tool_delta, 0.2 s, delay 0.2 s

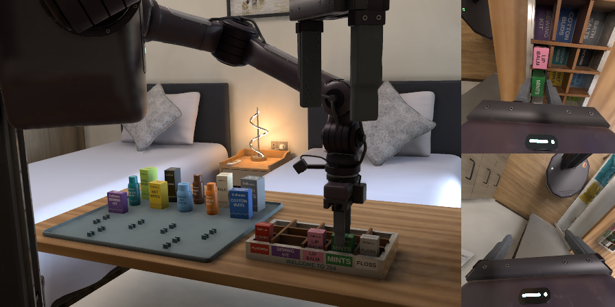R 91 45 471, 0 100 0, -20 0 98, 110. L 215 378 1020, 0 100 1, 45 -1 89, 30. Base. Camera 448, -1 19 98, 100 4 0

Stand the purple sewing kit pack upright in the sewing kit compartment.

R500500500500500500500 L517503470500499500514 B500500500
